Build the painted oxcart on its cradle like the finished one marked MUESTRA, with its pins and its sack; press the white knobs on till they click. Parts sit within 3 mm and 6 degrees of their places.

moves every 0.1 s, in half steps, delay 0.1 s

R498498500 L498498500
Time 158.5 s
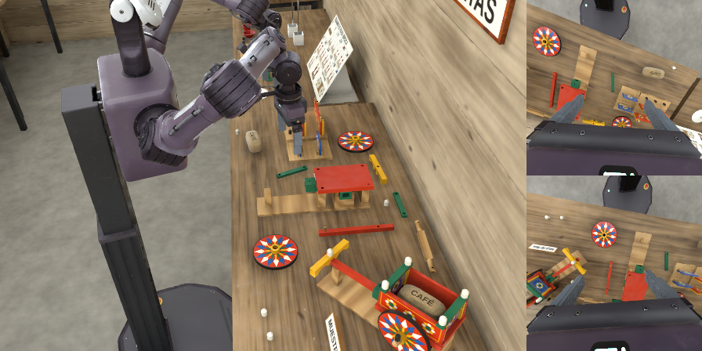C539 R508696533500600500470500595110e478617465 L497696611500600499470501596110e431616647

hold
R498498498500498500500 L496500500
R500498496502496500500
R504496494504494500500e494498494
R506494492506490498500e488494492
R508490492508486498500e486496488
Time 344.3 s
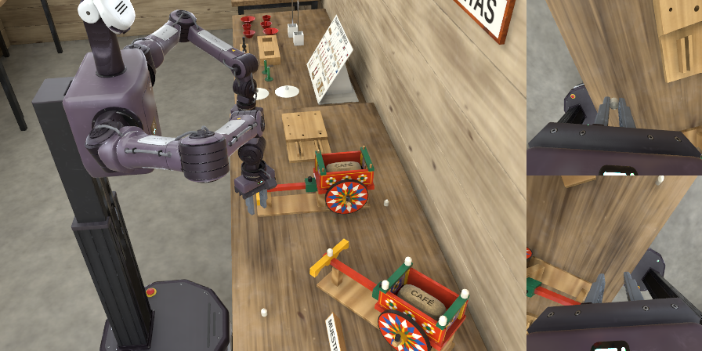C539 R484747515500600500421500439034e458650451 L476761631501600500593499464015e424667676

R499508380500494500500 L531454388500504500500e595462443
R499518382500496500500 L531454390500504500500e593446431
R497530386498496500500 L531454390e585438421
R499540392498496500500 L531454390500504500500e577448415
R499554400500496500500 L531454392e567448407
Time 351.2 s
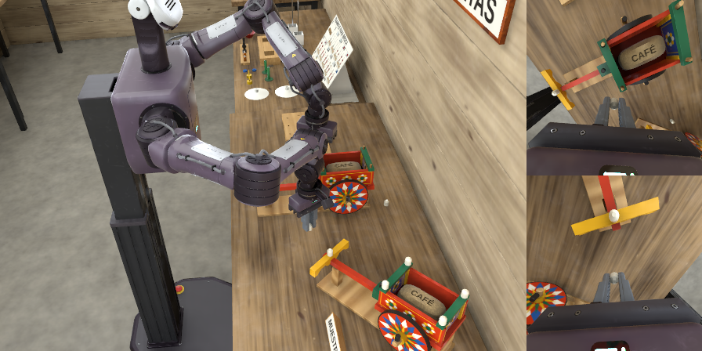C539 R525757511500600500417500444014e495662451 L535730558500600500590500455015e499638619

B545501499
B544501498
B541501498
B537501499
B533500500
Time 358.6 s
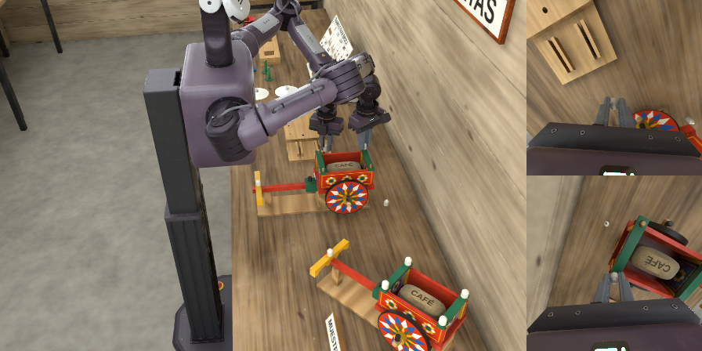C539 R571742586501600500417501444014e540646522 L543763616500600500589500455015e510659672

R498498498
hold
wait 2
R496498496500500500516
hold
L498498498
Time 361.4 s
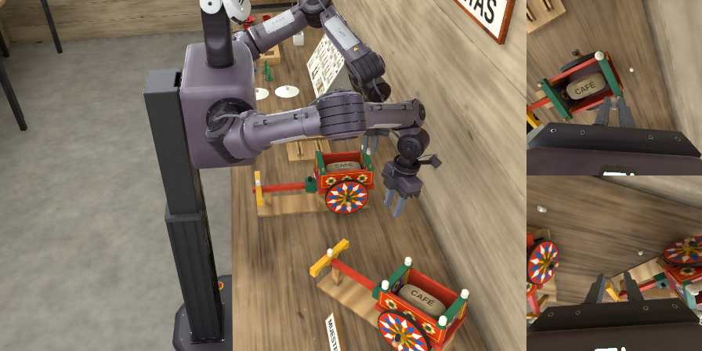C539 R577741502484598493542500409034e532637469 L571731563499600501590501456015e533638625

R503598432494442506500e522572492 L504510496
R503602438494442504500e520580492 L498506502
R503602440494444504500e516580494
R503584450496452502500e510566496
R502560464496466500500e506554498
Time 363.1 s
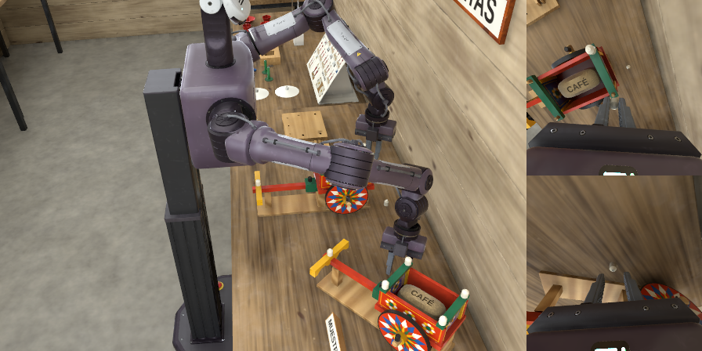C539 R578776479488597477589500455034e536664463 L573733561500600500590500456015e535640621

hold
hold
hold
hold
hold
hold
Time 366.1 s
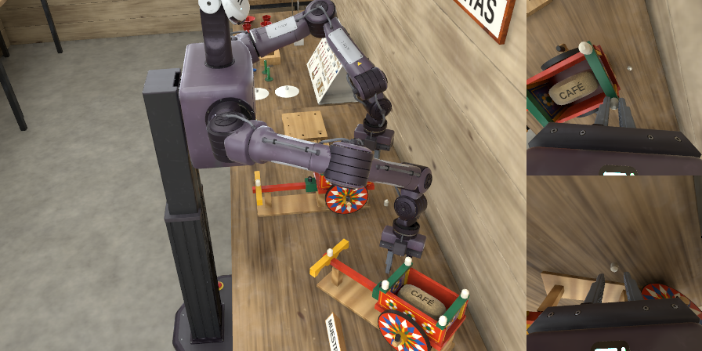C539 R578775480488597477589500455034e536664463 L573742561501600500590499456015e536645621

L496502504500500500500
hold
hold
R498518500
R498538500
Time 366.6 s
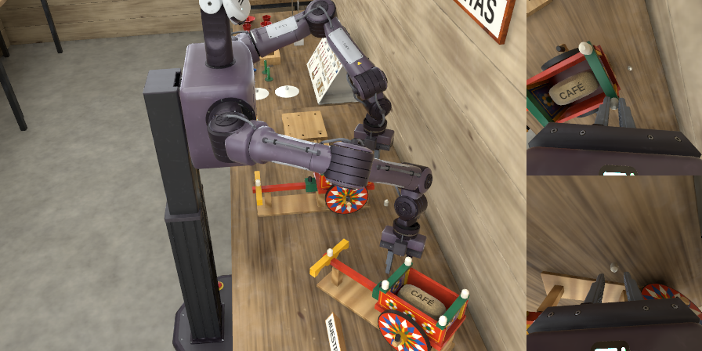C539 R578777480488597477589500455034e536665464 L572742561501600500590499455015e536645622

R494544498e508538510
R494538496e500540502
R496526494
R496510498500502498466 L496502504500500500515
R498500502
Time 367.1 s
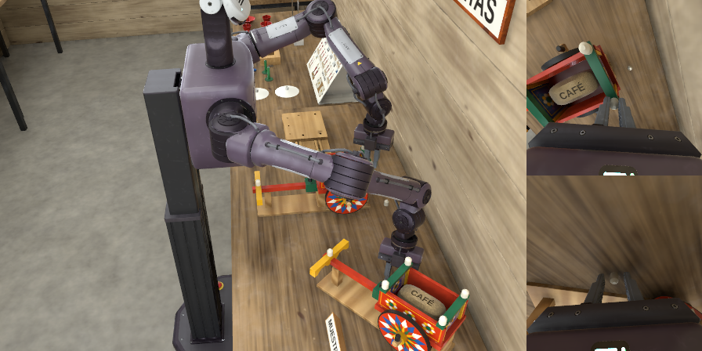C539 R578786479488597477589500455034e537672464 L572742561501600500590499455015e536645622

R498498502500500500500
R498498502
hold
hold
hold
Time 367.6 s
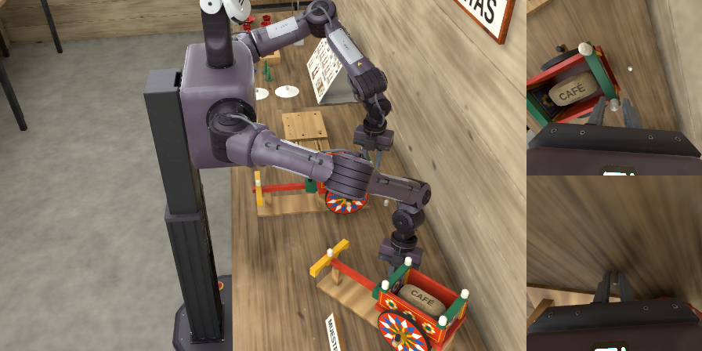C539 R578786479488597477589500455015e537672464 L572742562500600500590499455030e536645622

hold
R498494502 L498494502
R494478510500506500500 L498478502
R486458522500516500500 L500458502500504500500
R467438550500538500500 L516444506500524500500e488464488
R449428575500560500500e502472502 L538440510500546500504e492476488
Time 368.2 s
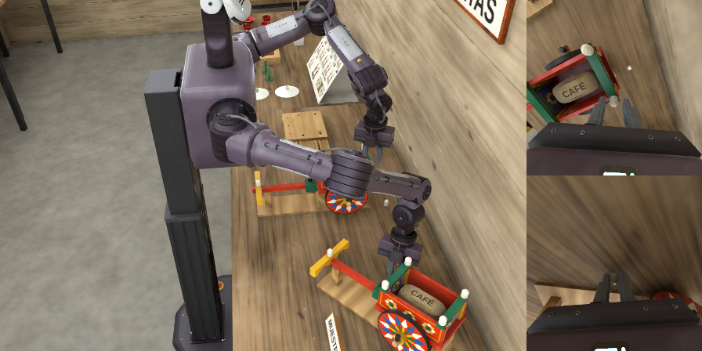C539 R577782481487597478586500450015e536670463 L573738562500600500589500454030e535643622

R445424589500570500500e506460512 L552470515500558500500e494480468
R445424593500572502500e506450516 L556512517500564502500
R445424593500572502500e502450512 L546546513500566500500
R445424593500572502500e498448510 L530570508500566498500
R443424595500572502500e496458506 L518582506500566498500e518548474
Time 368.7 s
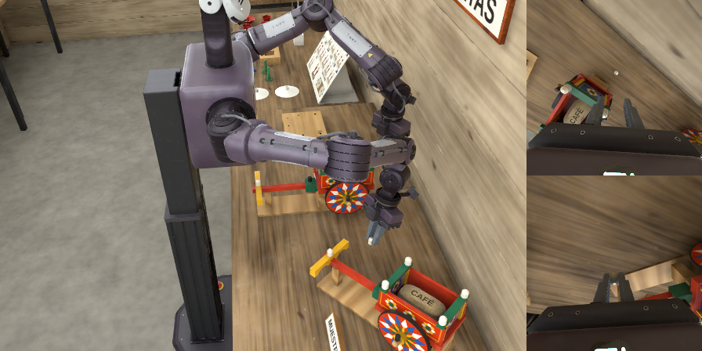C539 R562759506477597491534500406015e535655463 L586737565499600500547500412034e535640613

R443424595500572502500e494460504 L510582504500564500500e520564484
R445426593502570502500e492470502 L506586504500548500500e520570488
R449428591502568502500e494484498 L502588502500528498500e516572488
R459442574500556502500 L500586502500512498500e512572488
R469458554500540502500 L498582500e510574490
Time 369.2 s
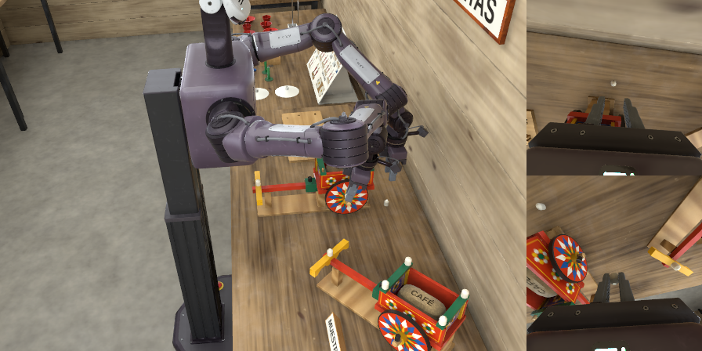C539 R549741528476597506475500403015e533649462 L589759565500600500507500400034e539654611

R482476532502522502500 L498568500e508566490
R490488516502510500500 L498550502e504548488
R494496506500504500500 L498528502
L496510502
L496502502
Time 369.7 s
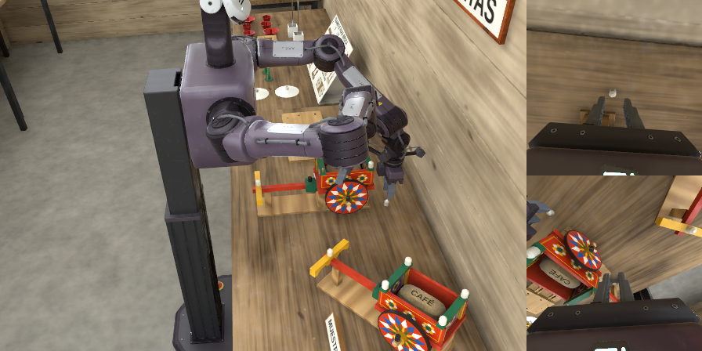C539 R544735536477597512455500411015e532648462 L590775565500600500505500400034e540668609

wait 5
R498500502
hold
hold
hold
L498520504
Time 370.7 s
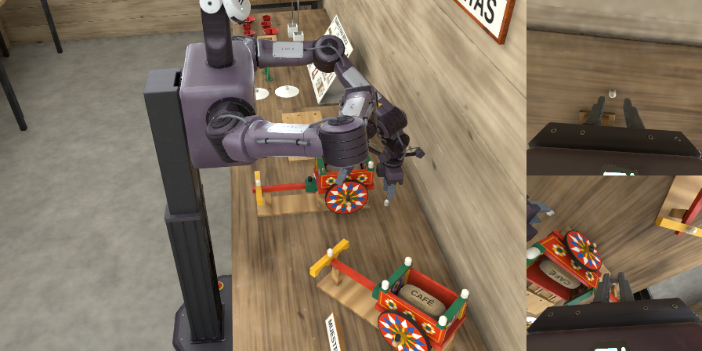C539 R545735536477597511455500411015e533648462 L590776565500600500506500400034e540668609

L498540508
L498546506498502500500e494546494
L498540504e496546492
L496528504
L496512502500500498466
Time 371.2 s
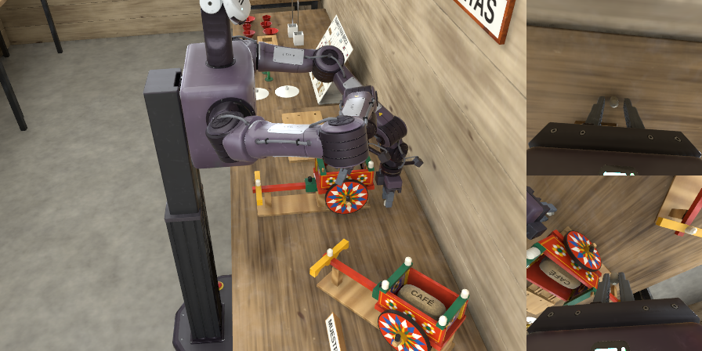C539 R545736536477597511455500411015e533648462 L590786567499600500505500400034e540676608

hold
L496500502
hold
hold
hold
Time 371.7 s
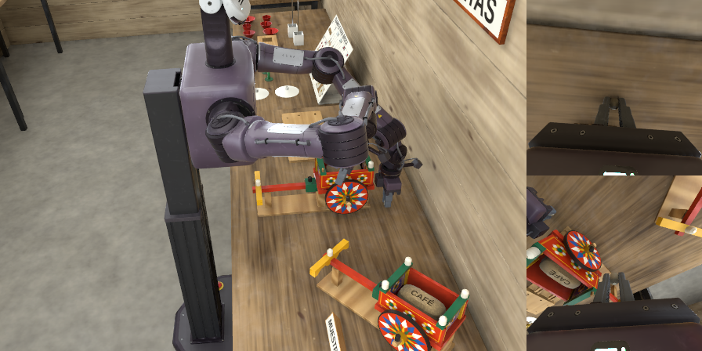C539 R545735536477597511455500411015e532648462 L590787567500600500505500400015e540677607

L498494502
L498476502
L496452502
L496430504
L496416504
L496408504
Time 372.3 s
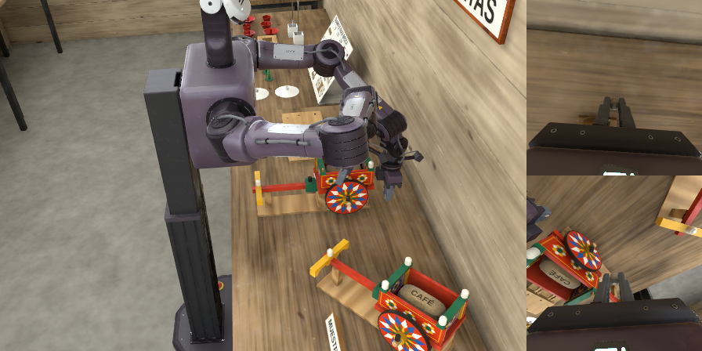C539 R545736536477597511455500411015e532648462 L590778566501600500505500400015e540671611

L496404506
L494396518
L488386532
L484380540
R496498506 L483380544e476424536
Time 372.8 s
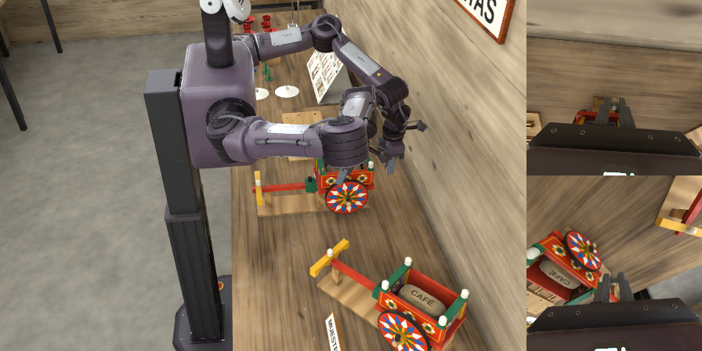C539 R545736536477597512455500411015e532648462 L589750570501600499505499400015e539654621

R492496522 L479388556e468418536
R485494546 L475400570502498502500e461430548
R479490580 L469430594e457450566
R475486606 L463464612500500502500e451462577
R473486620 L461510616e455488579
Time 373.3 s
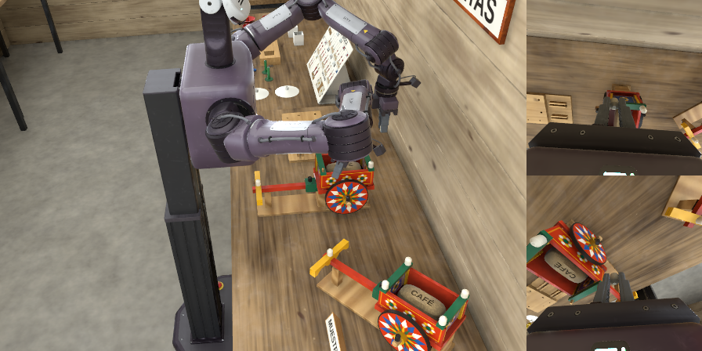C539 R541734548477597511455500411015e538647475 L582722590501600500505500400015e525632641

R471486622 L463546608e469522578
R471486616 L471578586
R473486606 L477592564
R479498574 L482580542
R485508544 L488556526e500546526
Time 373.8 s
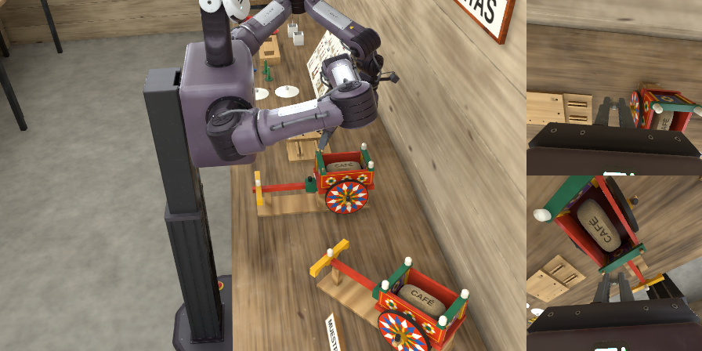C539 R534731580477597511456499410015e543647501 L574739614500600500505500400015e520641657

R494510518 L492530512e502536516
R498506502 L496512504
R498502496 L498502500
hold
R498500498
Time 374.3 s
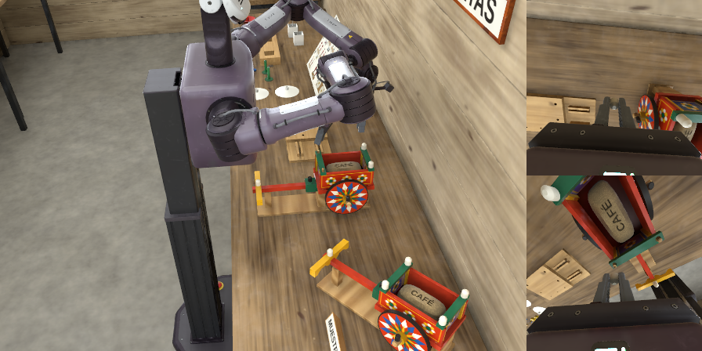C539 R533733584477597511455500411015e543649503 L573745617500600500505500400015e519646660

hold
hold
hold
R498498494 L498498494
R498498492 L498496492
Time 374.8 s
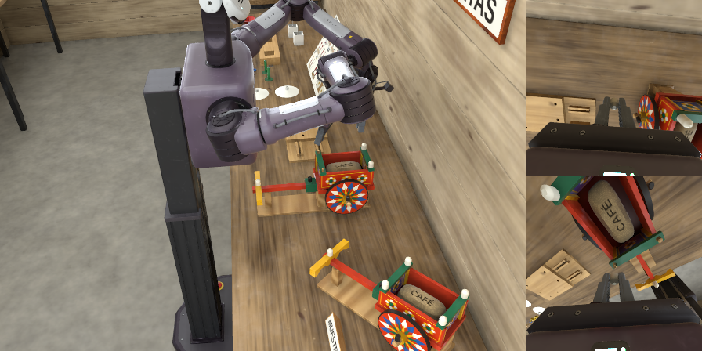C539 R533733584477597511455500411015e543649503 L573745617500600500505500400015e520646660

hold
hold
hold
hold
hold
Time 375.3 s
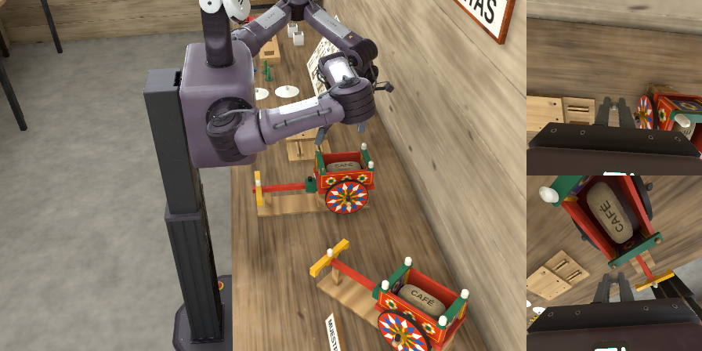C539 R533733584477597511455500411015e543649503 L573745617500600500505500400015e520646660

hold
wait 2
R498506498
R498514500502500500500
R496520500
R496522498
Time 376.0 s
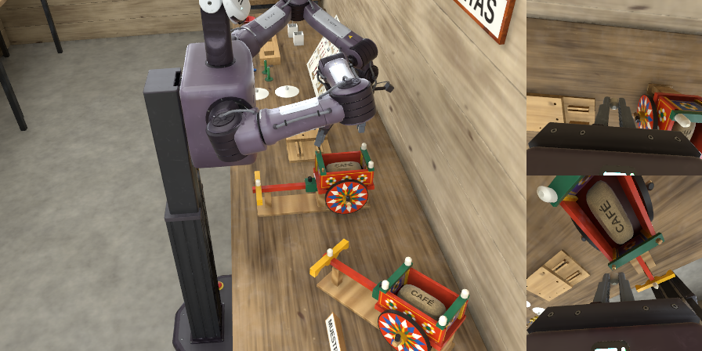C539 R533734584477597512455500411015e544650503 L573745617500600500505500400015e520646660

R498520498
R498514498
R498510498
R498508498
R498510496
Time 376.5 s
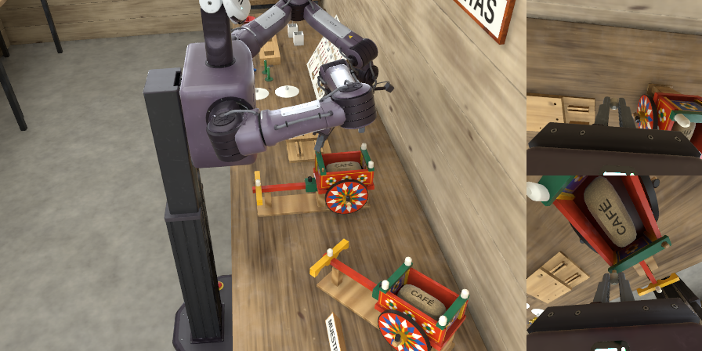C539 R533739584477596512455501411015e544652503 L573745617500600500505500400015e520646660

R498512496 L498500498
hold
hold
R496498498
hold
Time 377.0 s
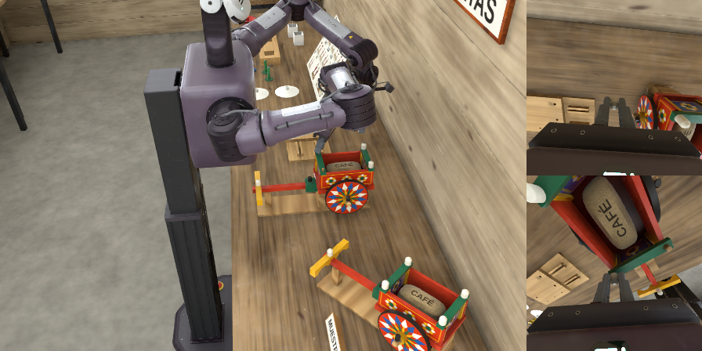C539 R533741584477596512455500411015e544653503 L573745617500600500505500400015e520646660

hold
R498502498
R498506498500498500500
R496510498
R496512496
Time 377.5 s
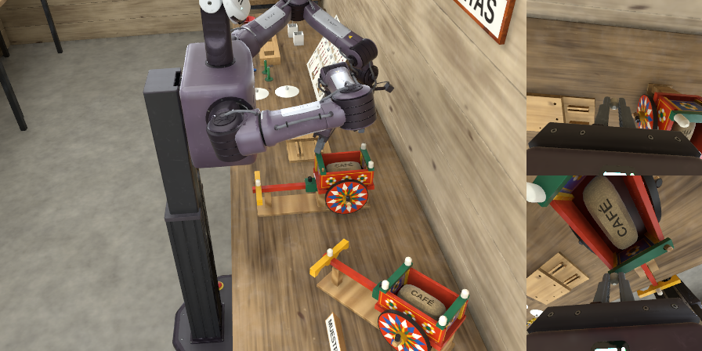C539 R533741584477596512456501410015e545654504 L573745617500600500505500400015e520646660

R496512496
hold
R498506496
R498502496498500498500
hold
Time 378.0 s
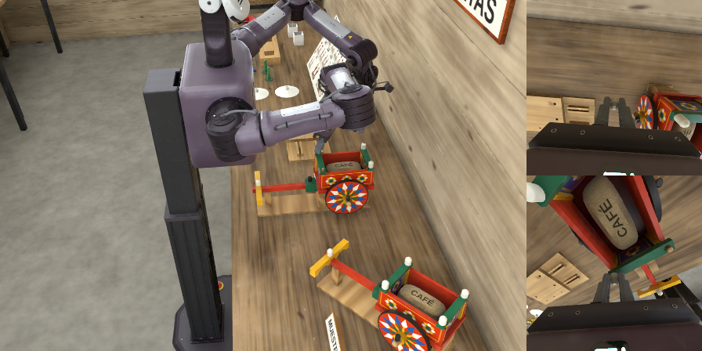C539 R533741584477597512456500410015e545654504 L573745617500600500505500400015e520646660

hold
hold
R498498498500500500500
hold
hold
hold
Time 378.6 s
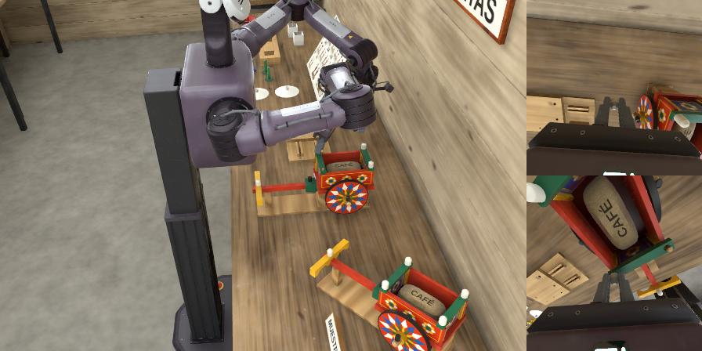C539 R533741584477597512456500410015e544654504 L573745617500600500505500400015e520646660

R496498498500500500515
hold
hold
hold
hold
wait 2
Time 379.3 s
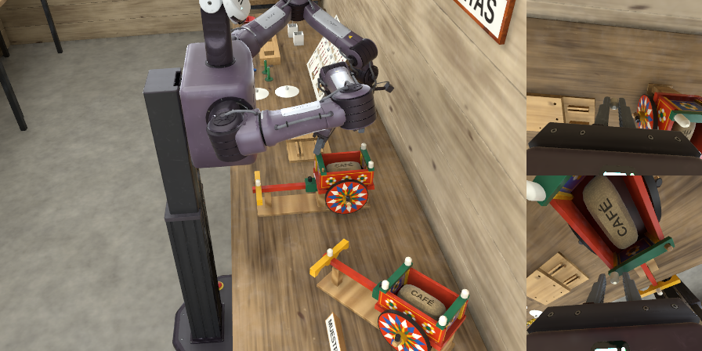C539 R533741584477597512456500410030e544654504 L573745617500600500505500400015e520646660

R502486494
R506468490500500498500
R514466462498500496500
R525476424496500494540
R533488396496500490500 L490494486500498500500
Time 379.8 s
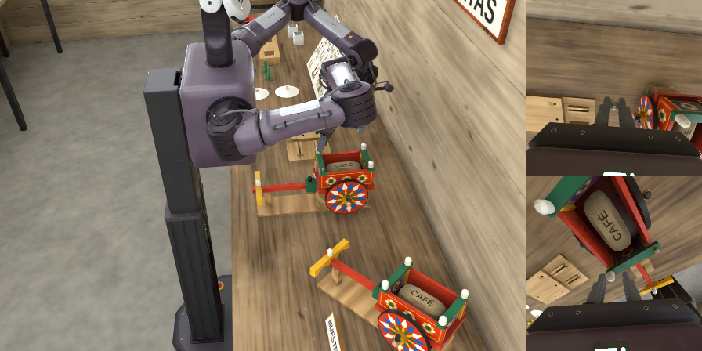C539 R536736578479597511456500410030e544651501 L573745617500600500505500400015e520646660

R535498384496500488500 L480490470500492500500
R535500380494500488500e473470416 L463484446500486500500
R535502380492500490500e465458424 L447480421500480500500
R535500384494500488500e463474428 L437476409500476500500
R533502382494500488500e461490424 L435476407500476500500
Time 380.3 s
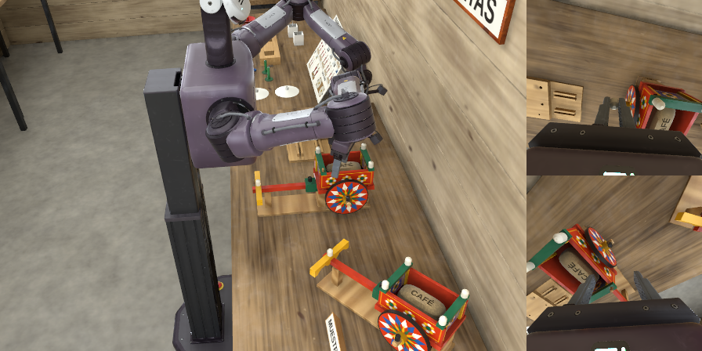C539 R548735544491599506456501410070e536642472 L562741600500600500520500402015e522645656

R533502384492500488500e459494426 L435476405500476500500
R535502388492500490500e459500434 L435476405500474502500e529484446
R527500410494500492500e465504448 L435476407500474502500e525468434
R517500436496500494500e474504464 L437474407500474500500e523472430
R510500464 L437474411500474500500e525488430
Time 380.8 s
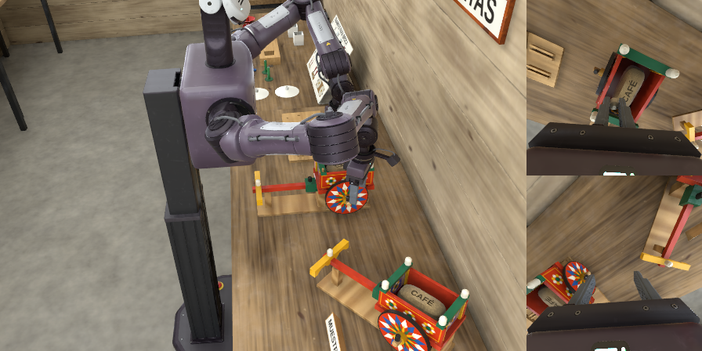C539 R556736517499600501456500410070e525642455 L545734574500600500543500410015e528639641

R504498484498500496500 L439478417498476500500e519486430
R500498496 L453490437498482500500e507474438
L470502462500488500500e505484454
L484510484e506502478
L494508496e504506494
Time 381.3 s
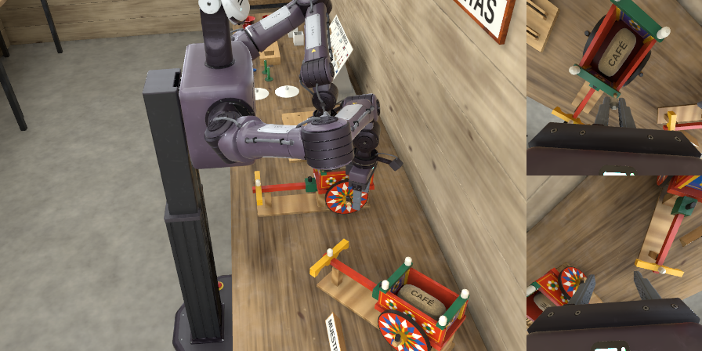C539 R557736515501600500456500410070e524642453 L535732559500600501555500417015e531635628

L500504502
hold
hold
hold
hold
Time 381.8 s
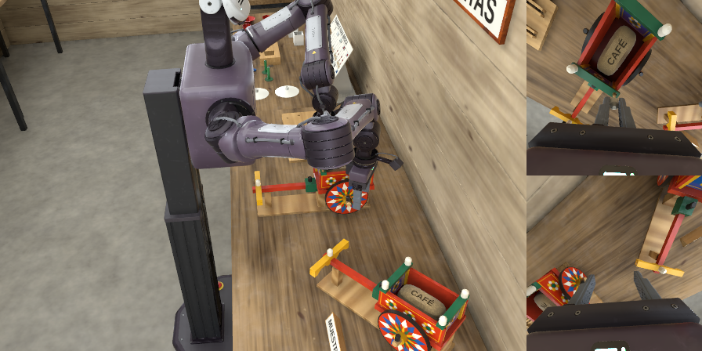C539 R557736515501600500456500410070e524643453 L535733559500600500555500417015e531635627

hold
R500498506 L498500506
hold
L496500504
R496500502
hold
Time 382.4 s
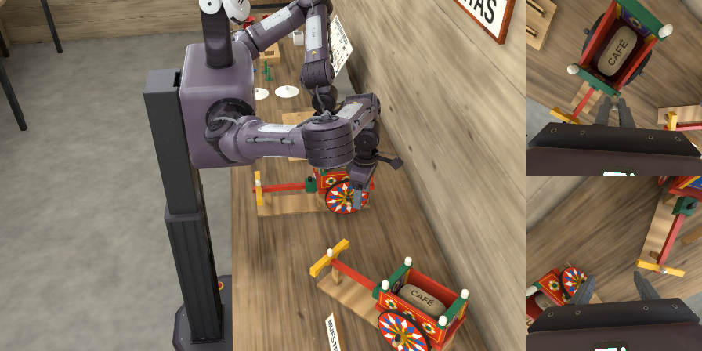C539 R557736516501600500456500410070e524642454 L535733559500600500555500417015e531635627

hold
R498498502
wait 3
L498506500
L498514498498500500500
L498520500
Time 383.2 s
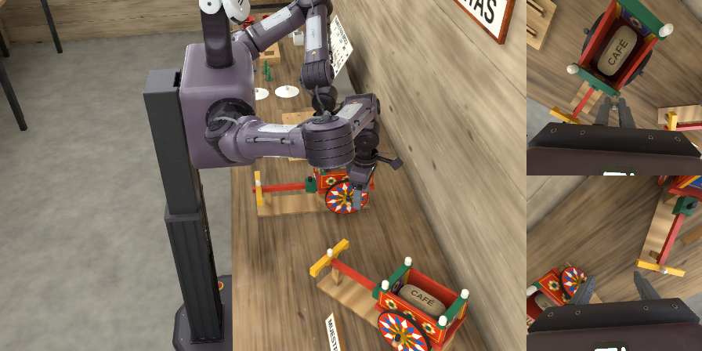C539 R557736516501600500456500410070e524643454 L535735559500600500555500417015e532637627

L498522502
L498520502
L498514502
L498510502
L498508502
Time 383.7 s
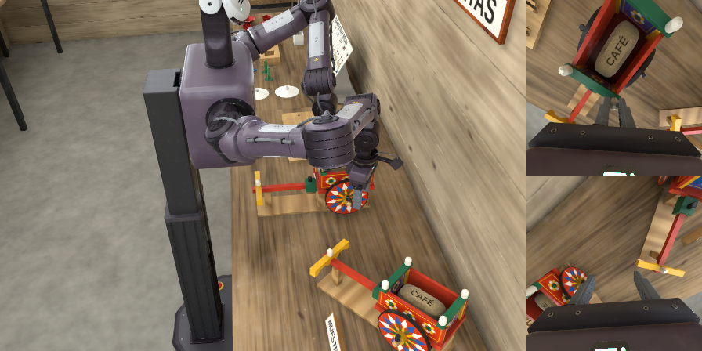C539 R557736516501600500456500410070e524643454 L535740559500600500555500417015e534639626

L496506502
L496504502
L498502502
hold
hold
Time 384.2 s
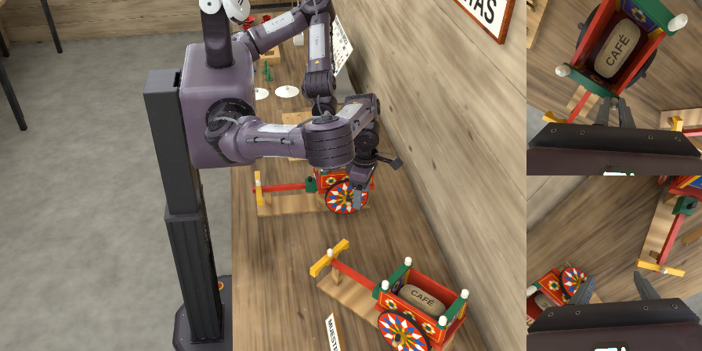C539 R557736516501600500456500410070e524643454 L535741559500600499555500417015e534640626

hold
L496504502
L496508502
L496510502
L496514502
hold
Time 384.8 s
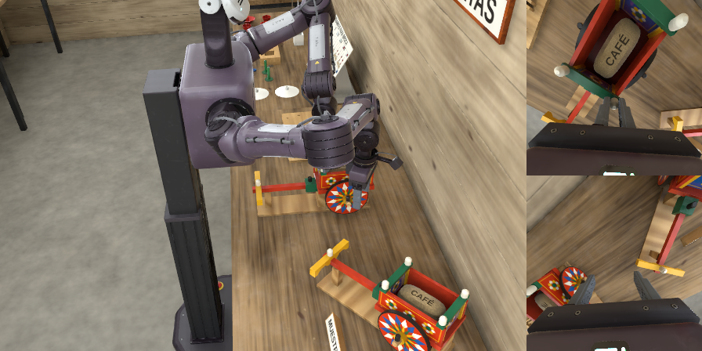C539 R557736516501600500456500410070e524642454 L535742559500600499555499417015e534640626

L498512504
L498508504
L498504504
L498502504
hold
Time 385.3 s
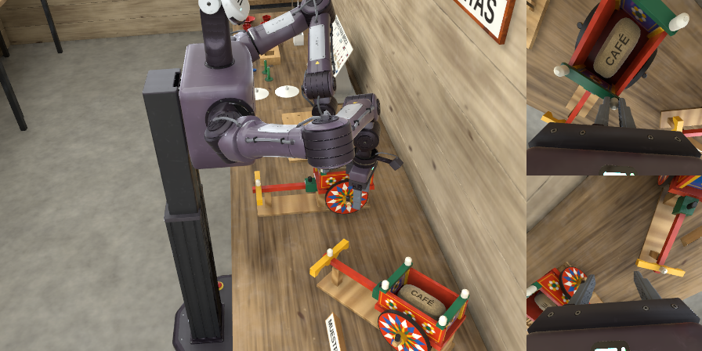C539 R557736516501600500456500410070e524643454 L535742559500600499555499417015e534641626

hold
L498498502
hold
hold
hold
L496498502500500500515
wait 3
L498500502
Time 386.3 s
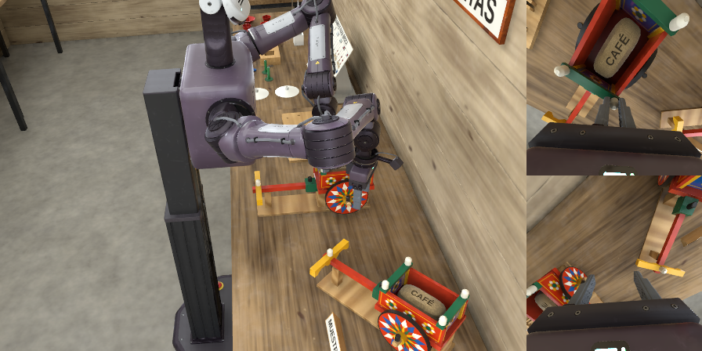C539 R557736516501600500456500410070e524642454 L535742559500600500555500417015e534641626

hold
L498492502
L498476502
L498454508500500500514
L500424520
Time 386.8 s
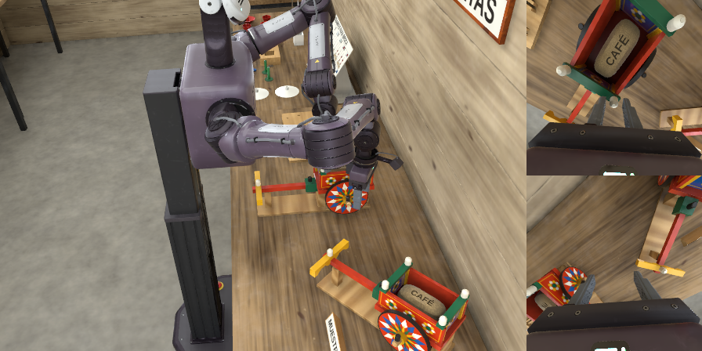C539 R557736516501600500456500410070e524643454 L535738559500600500555500417037e533638627

L504402534500500500526e459446544
L504394542e441426545
L503394546502500500500e435432543
L503398544e432436537
L504410538e434444529
